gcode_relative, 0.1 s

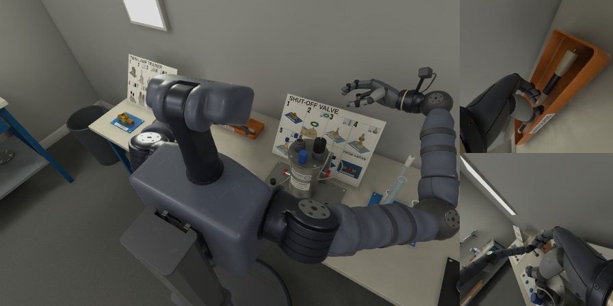R 562 -169 476, -47 84 -28, 87 49 0, 50, tips 15 14 124, 24 79 126, 6 80 125, -10 40 66, -21 39 60. L 696 391 30, 12 49 -86, -99 11 -7, 8, tips 15 -32 124, 24 -55 125, 5 -55 125, -10 -43 56, -22 -42 51. Base. Camera -184 -274 1034, 51 43 -75, 53 -84 -12

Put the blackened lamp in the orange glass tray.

T1 G91 G1 X0.0 Y0.0 Z0.0 A0.0 B0.0 C0.0 S49.6
T2 G91 G1 X-0.3 Y0.1 Z-3.2 A0.0 B0.0 C0.0 S0.0
